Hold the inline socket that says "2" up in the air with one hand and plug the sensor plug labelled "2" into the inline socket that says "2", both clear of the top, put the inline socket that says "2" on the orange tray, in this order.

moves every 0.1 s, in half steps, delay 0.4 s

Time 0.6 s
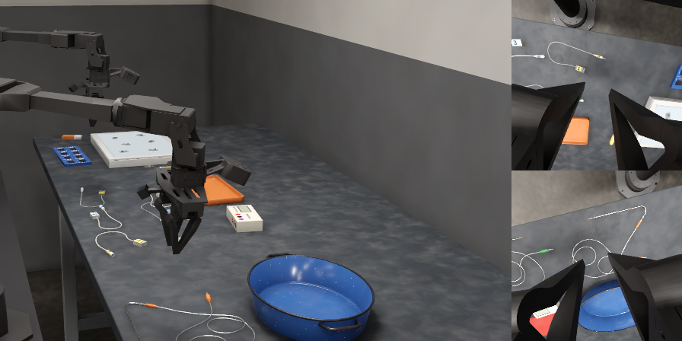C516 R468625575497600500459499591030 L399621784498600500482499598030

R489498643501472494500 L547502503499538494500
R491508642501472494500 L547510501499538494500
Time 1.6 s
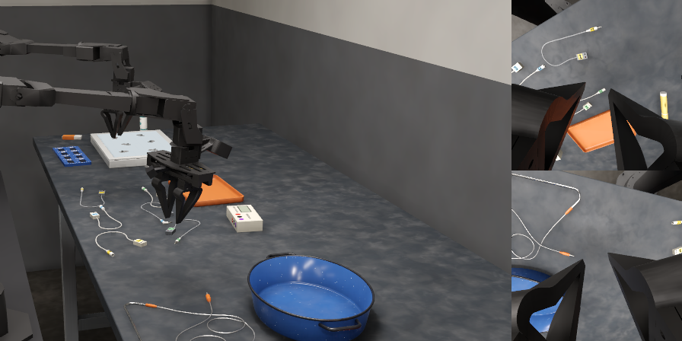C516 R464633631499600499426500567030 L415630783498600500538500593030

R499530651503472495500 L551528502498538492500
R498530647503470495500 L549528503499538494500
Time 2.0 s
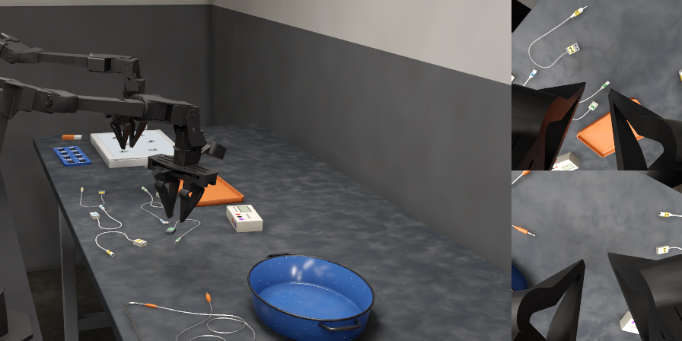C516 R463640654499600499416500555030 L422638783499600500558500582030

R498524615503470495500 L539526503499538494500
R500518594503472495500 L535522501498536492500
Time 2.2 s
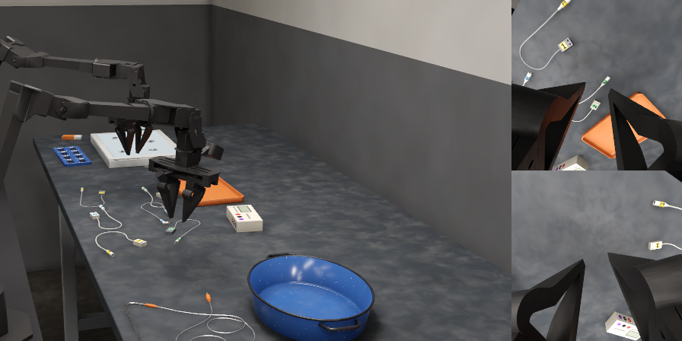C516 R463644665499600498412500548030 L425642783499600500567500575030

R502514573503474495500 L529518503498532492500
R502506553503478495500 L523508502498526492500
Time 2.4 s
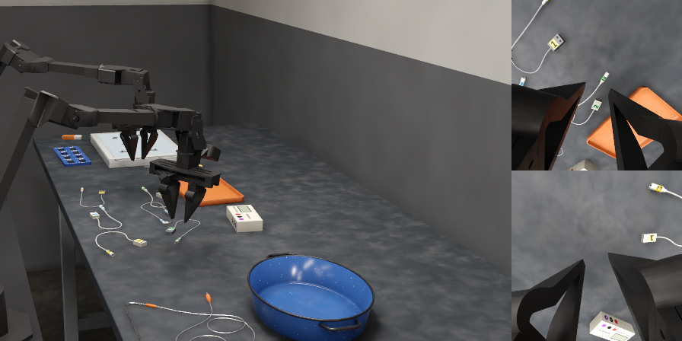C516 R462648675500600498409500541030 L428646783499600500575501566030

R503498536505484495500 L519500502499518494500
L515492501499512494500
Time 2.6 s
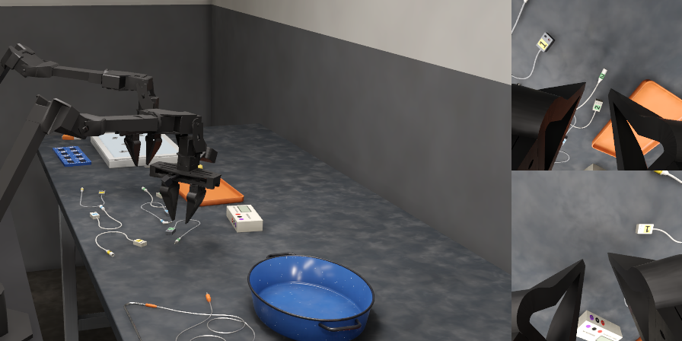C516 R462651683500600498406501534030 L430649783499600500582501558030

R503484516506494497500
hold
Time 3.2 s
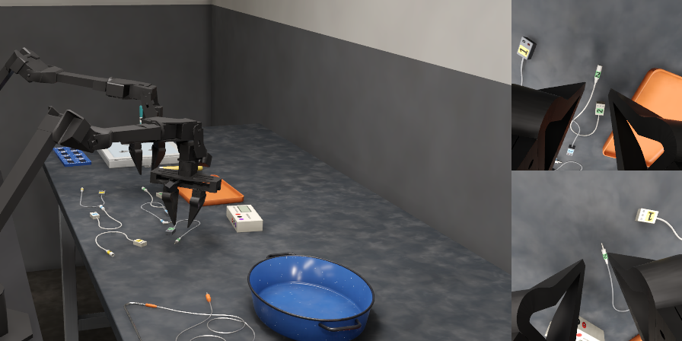C516 R462655689500600498403501524030 L432653783500600500589500546030

R492486520507496493500 L504472509
R486504523 L504484511
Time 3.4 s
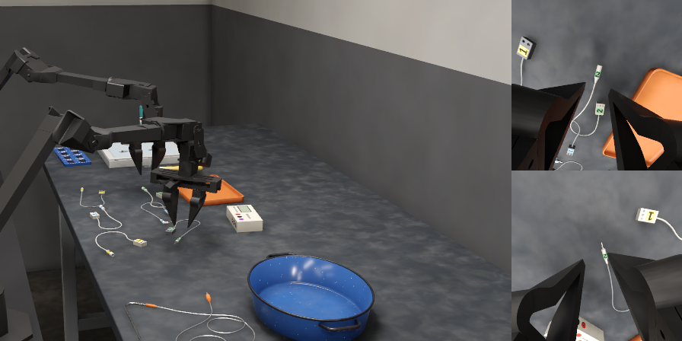C516 R462655689500600498403501524030 L432653783500600500589500546030

R485518527506496491500 L504506509501498494500
R487528527506496491500 L504528509501498496500
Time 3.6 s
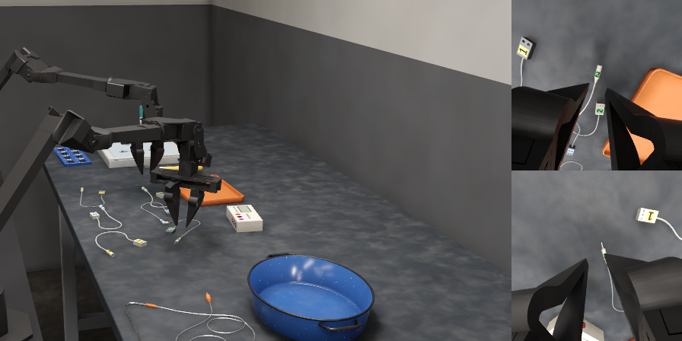C516 R462655689501600498403501524021 L432653783500600500589500546021

R490532520507496493500 L503538506
R492532514505496493500 L503542504
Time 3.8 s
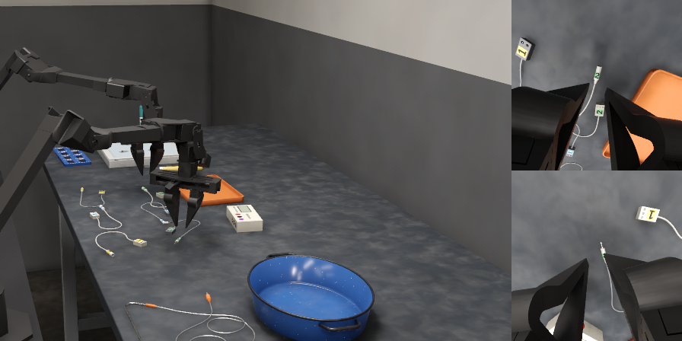C516 R461656690502600499403502523021 L432655783499600500589501546021

R495522507 L503532504
R497512505 L503516504
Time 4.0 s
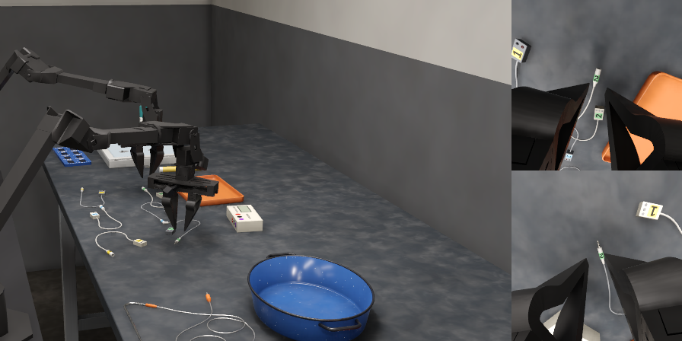C516 R460659692504600500403504522021 L432657784500600500589500546021

R497500507504500497500 L503504504
R497494507
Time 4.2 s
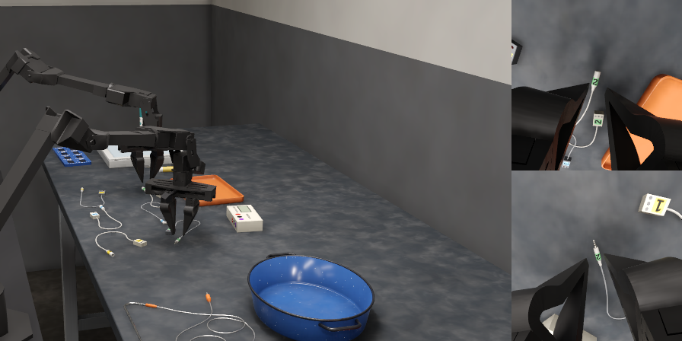C516 R460663693505600501402505521021 L432661784500600501589500546021

hold
hold
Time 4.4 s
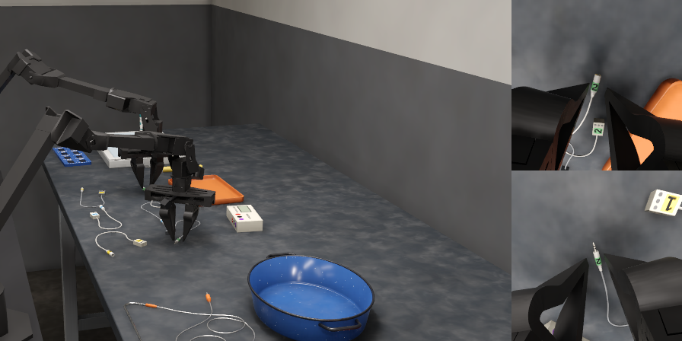C516 R460665692506600501402506521021 L432664784500600501589500546021

hold
L504492501
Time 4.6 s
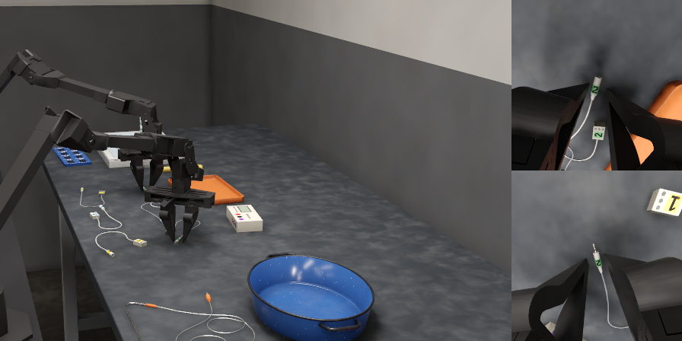C516 R460665692506600501402506521021 L431665784500600501589500546021

R497494507504500499479 L504494501500500498479
hold
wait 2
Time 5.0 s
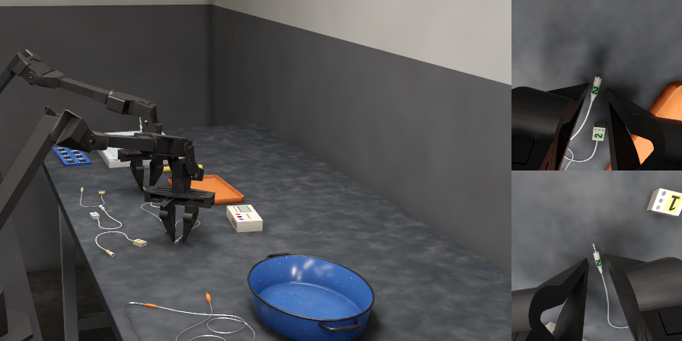C516 R460665692506600501402506521021 L431665784500600501589500546021

hold
hold
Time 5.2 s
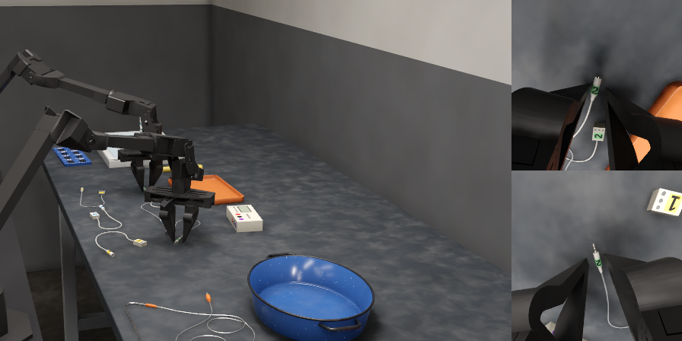C516 R461665692507600501402506521006 L432665784500600501589500546007

R489490508 L503484506
R489482508 L500472512
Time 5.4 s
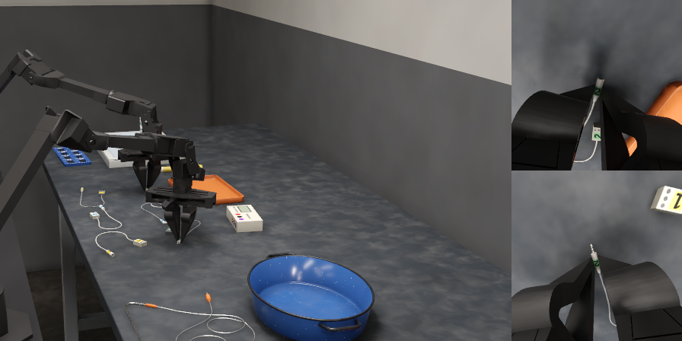C516 R461665692507600502402506521005 L432665784500600501589500546007

R487468509507504503500 L497448529497504496500
R487452509509508502500 L495420546495506495500
R490430510513510504500 L492380563492512489500
R496408513517512503500 L489346569489516486500
R501392516520514500500 L486328564487520486500
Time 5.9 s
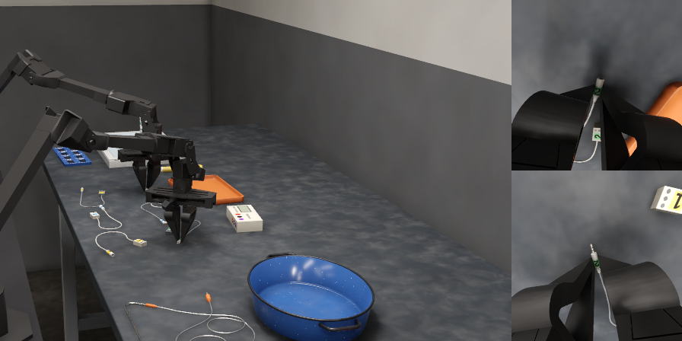C516 R461665692507600502402506521005 L431665784499600501589501546007

R505384517522516500500 L486320552487522486500
R509384515522518500500 L491312538487522484500
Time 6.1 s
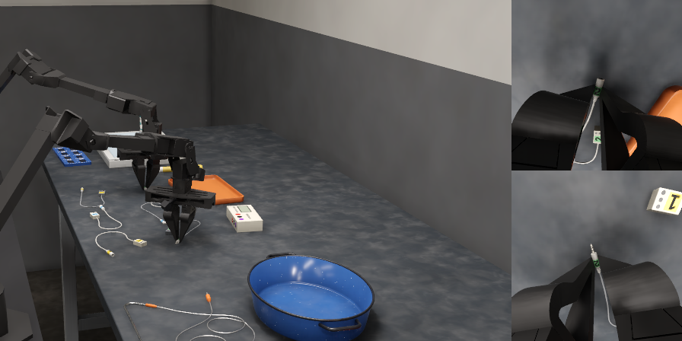C516 R459665692504600502403504523005 L430662788498600500590502543007

R509384513522518500500 L495308527488522482500
R509384513522516500500 L497306517488524482500
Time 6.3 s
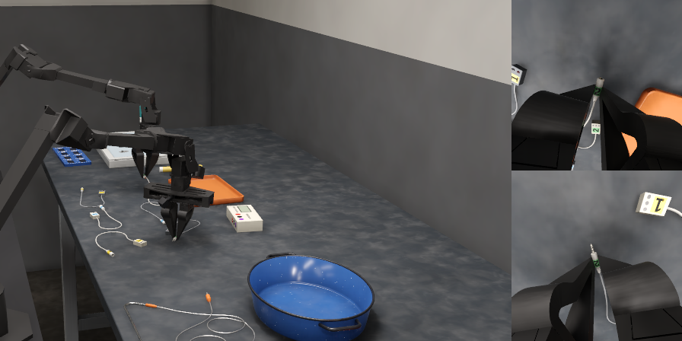C516 R458662693502600503403501526005 L429652793499600497592502538007

R509382513522516500500 L496306509488524480500
R509380513522516500500 L494308499488524478500
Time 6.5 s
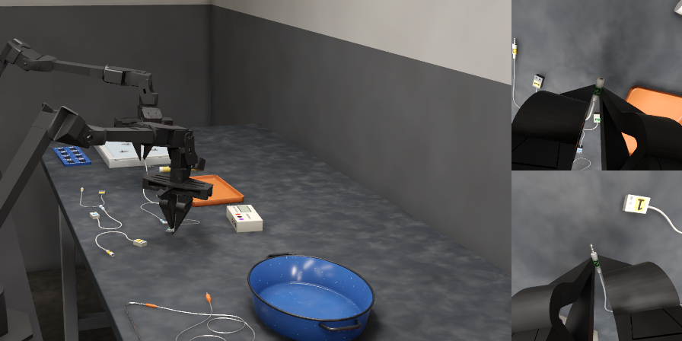C516 R457656693501600507405499530005 L427642797499600494595503532007

R509380513523516502500 L492322491487522476500
R508380511523516502500 L491340483488522470500
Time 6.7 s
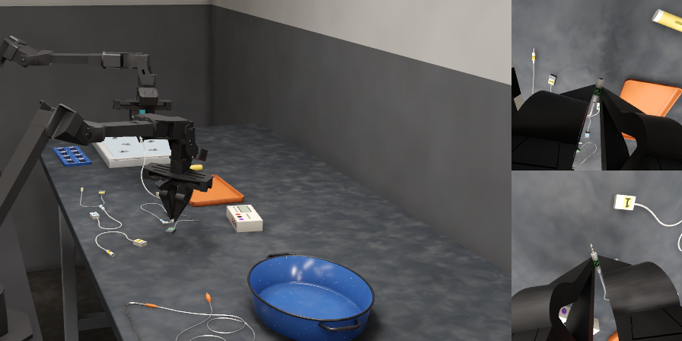C516 R457651694499600510406496534005 L427630799501600490597502526007

R508380509523516502500 L485354476486520462500
R505380507523516502500 L484376469488520460500
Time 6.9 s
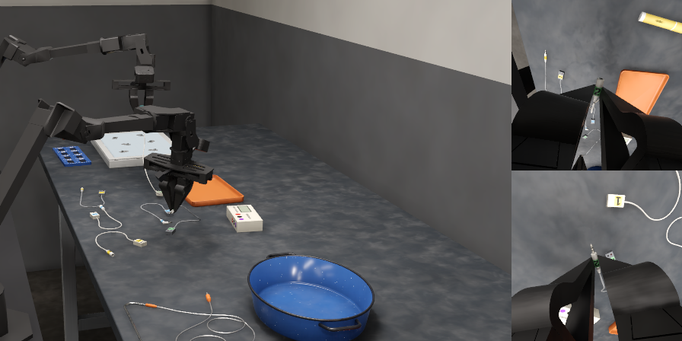C516 R457646695498599513407493537005 L426615800505599487598498519007

R503378506521516502500 L484388460488520461500
R503378506521516502500 L478404451490522467500
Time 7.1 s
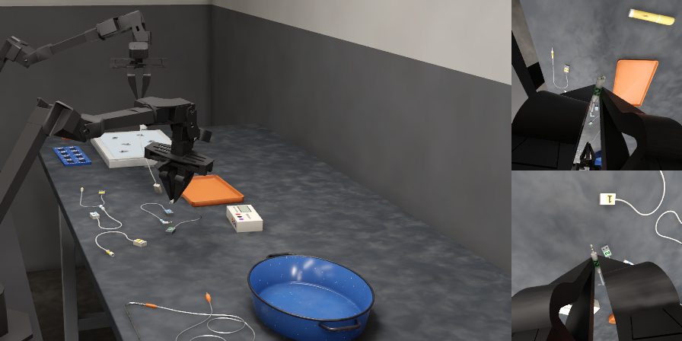C516 R457641696497599517409490541005 L426602799509598483599493514007

R501380506521516502500 L476430441490526478500
R498386509521516502500 L477446433491528483500
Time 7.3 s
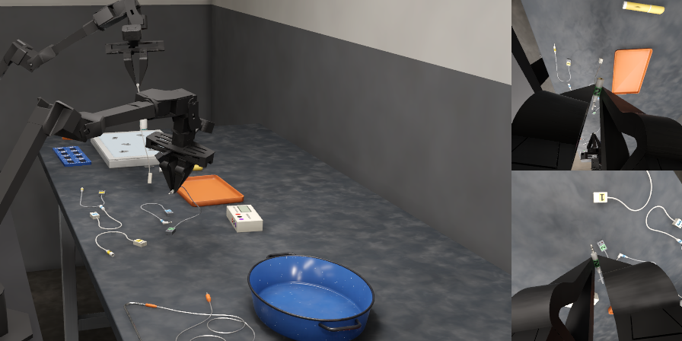C516 R457635696495598520411487544005 L426594797515597479599487508007

R494392511519514502500 L474458430492528489500
R491396514519514504500 L476464427494528489500
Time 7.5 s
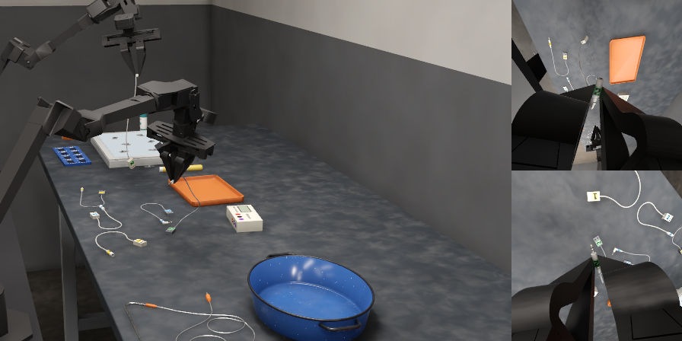C516 R457630697494597523414483547005 L425588795522594475598478504007

R489406516518514507500 L478468427494528489500
R486412521522516506500 L478472427494528489500
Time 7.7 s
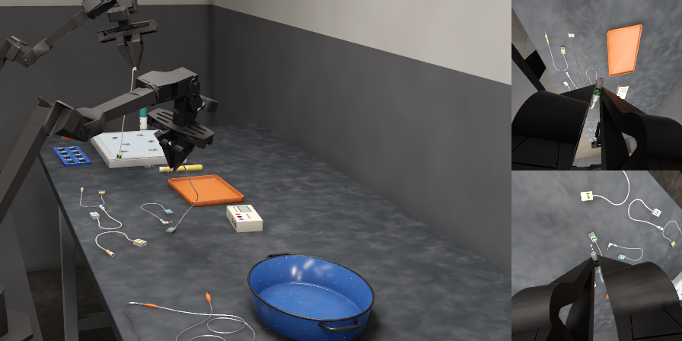C516 R457623697494596527416480550005 L425585791524593471597474498007

R484416523523516504500 L476472427494528489500
R483414526529516503500 L476470429494528489500
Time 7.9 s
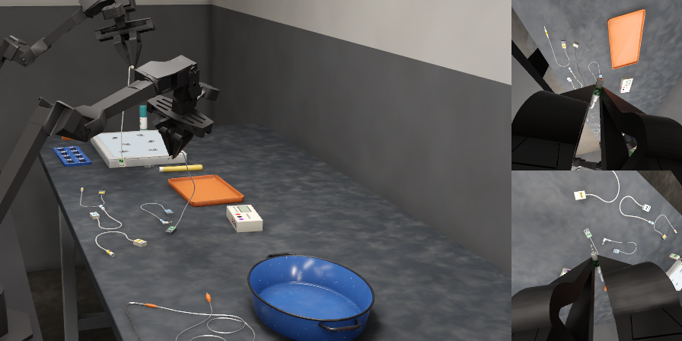C516 R456615698494595532418477553005 L423584785522592468596474492007

R479410527531516502500 L474468430493528487500
R472406526533516502500 L474468430493528485500
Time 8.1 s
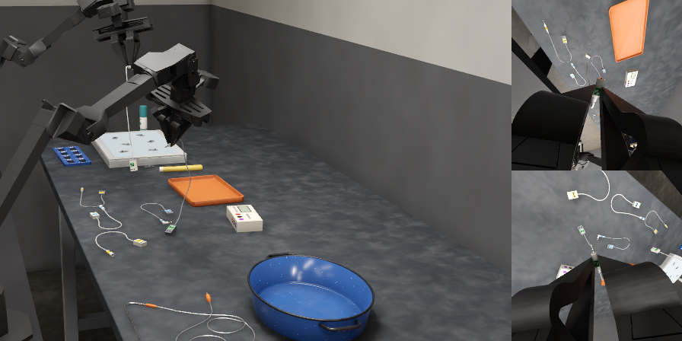C516 R455610700493593535421473555005 L423584780521591465595472485007

R467394521533516502500 L476472429493526483500
R463392521533514502500 L474470430492524481500
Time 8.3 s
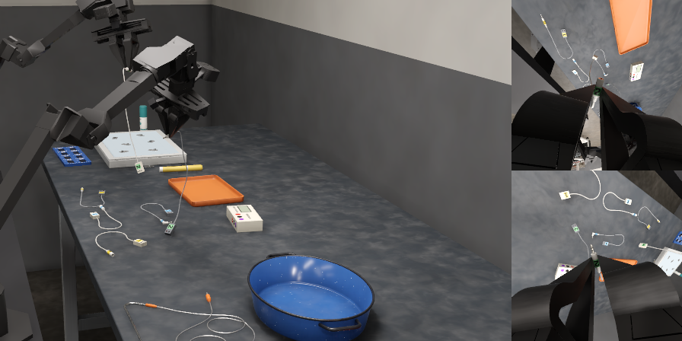C516 R455605701493591540425469558005 L422584775519591462593472479007

R463400521531512504500 L472466430491524477500
R465408521527512505500 L472466430491524475500
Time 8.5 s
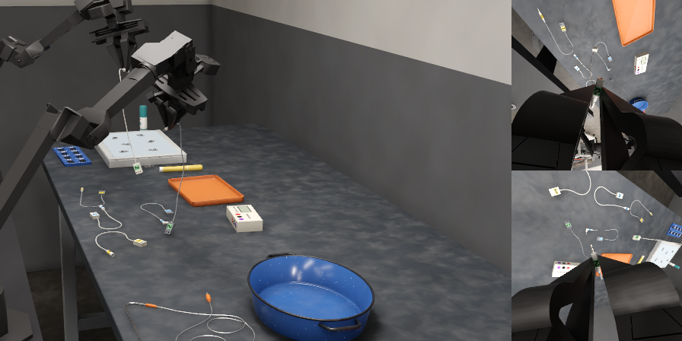C516 R454603704493589546428464560005 L421584769517590460591470472007

R465416519526512507500 L474466432489522476500
R467424519524510508500 L475468434489522476500
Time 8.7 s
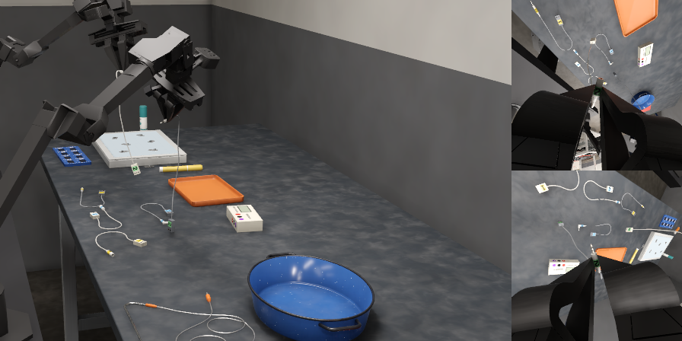C516 R453597706495585552432458560005 L420585764516589457588468466007

R467434519520508508500 L475468434489522476500
R466444515516508511500 L474468432489522474500
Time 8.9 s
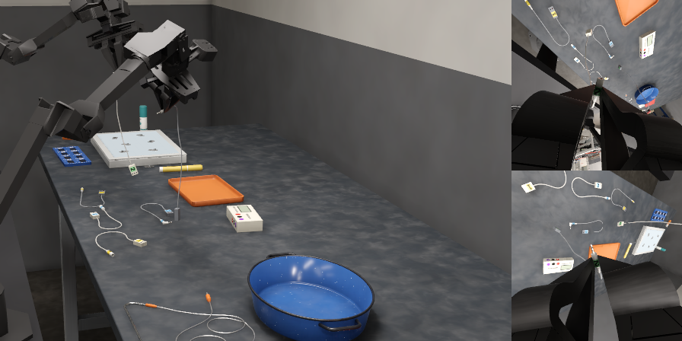C516 R451593708494582557435453560005 L419584759517588455585463461007

R467450517514506511500 L472466430489522474500
R469464518512506512500 L472466428489522474500
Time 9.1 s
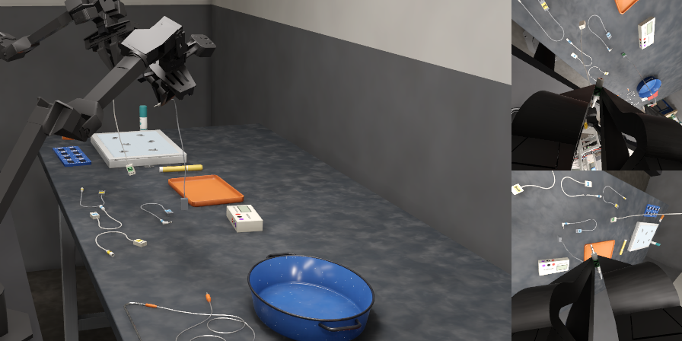C516 R450590710494579561439449561005 L418584753519586452580459457007

R469470520513506514500 L472466430489520474500
R470476522511506514500 L473466432489520474500
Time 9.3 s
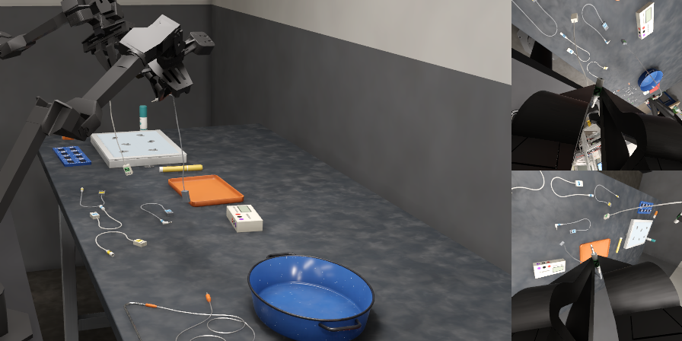C516 R448588711493577564443444561005 L417585748520584449576454454007

R469474520511506514500 L475466434491520473500
R469470518511506514500 L475466434491520473500
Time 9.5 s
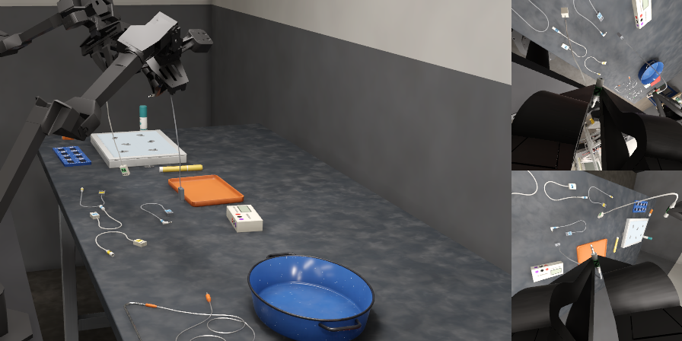C516 R446586712492575566447441560005 L416585743521582446570449450007

R469472520511506514500 L475466434489520474500
R469476520509506515500 L475464436488520472500
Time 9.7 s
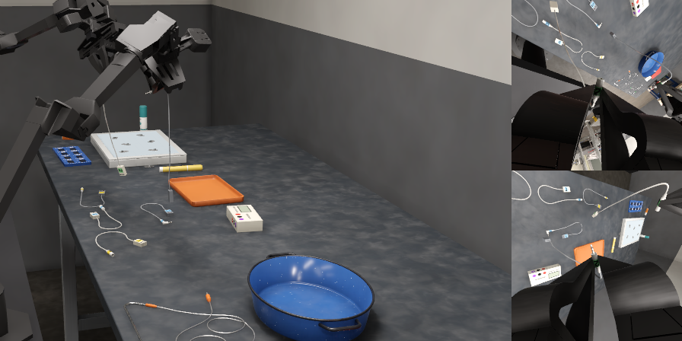C516 R445586714490573567451438561005 L415585737522579443565444448007

R467480519507504515500 L478464439488518472500
R462482515505504515500 L485462446488518472500
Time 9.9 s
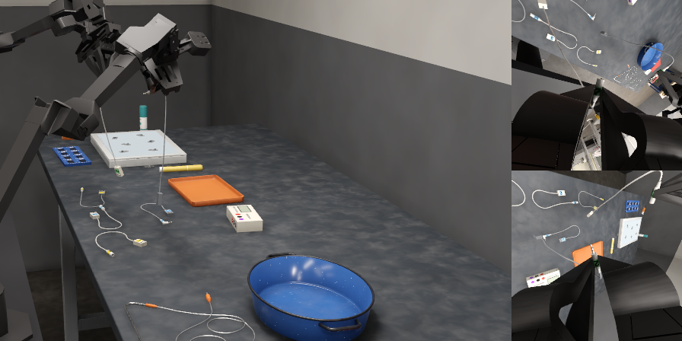C516 R443586716488572569455435561005 L414585732523577441559440445007

R458480514505502515500 L493462452488518472500
R455478509505502517500 L499464464488518472500
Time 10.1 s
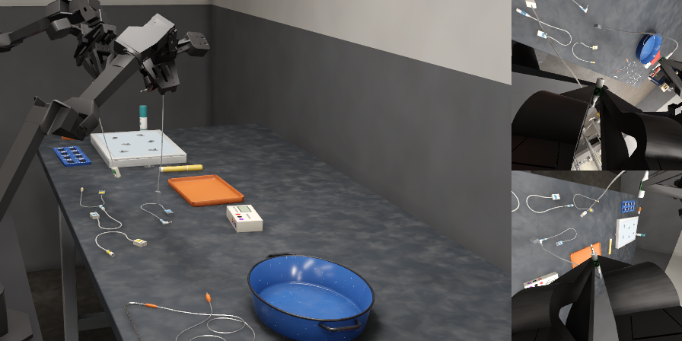C516 R442585717487570570459432560005 L413585727524575438552436443007

R452472503509504515500 L504470471491516473500
R455462497512506512500 L508478478491514475500
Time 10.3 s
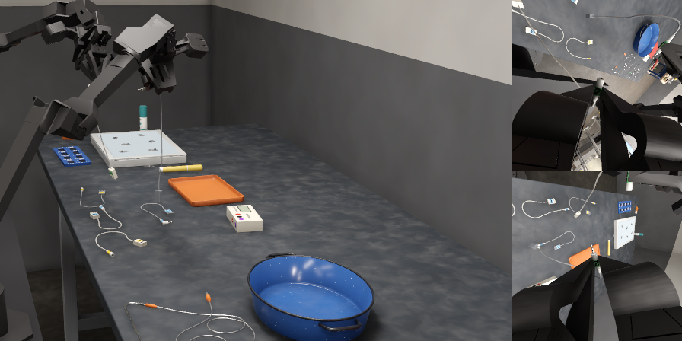C516 R440586719485569570463430561005 L413585722526572436545432442007

R458452494516506509500 L507482482492514479500
R466452490513504506500 L506486487493510483500
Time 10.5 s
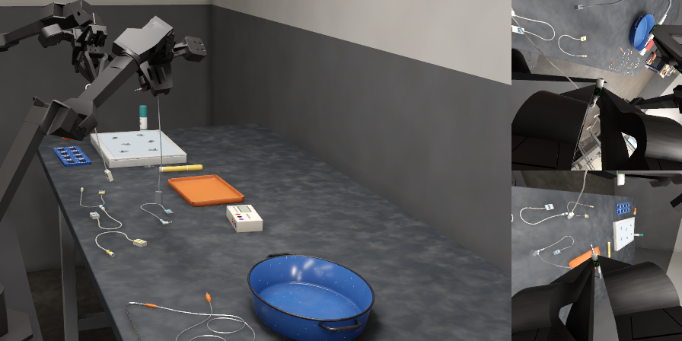C516 R438587720482569570467428562005 L413584718527569433537428441007

R474458491511504504500 L502486491494508489500
hold
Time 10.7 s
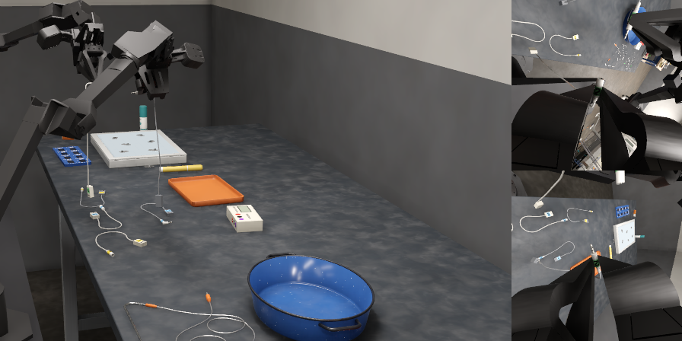C516 R436589721479568570472427563005 L413582717529566430529425441007

R482456491
L498484502497500496500
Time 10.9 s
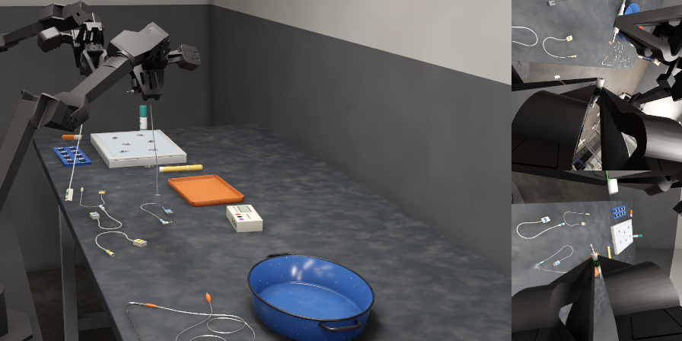C516 R433588722479566572476425561005 L414582715530563428523423441007

L498484502
hold
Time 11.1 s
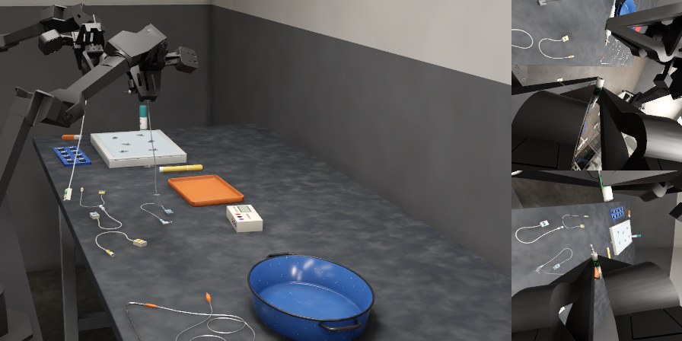C516 R432589721478565573478424561005 L415582715530562427520422441007

hold
hold
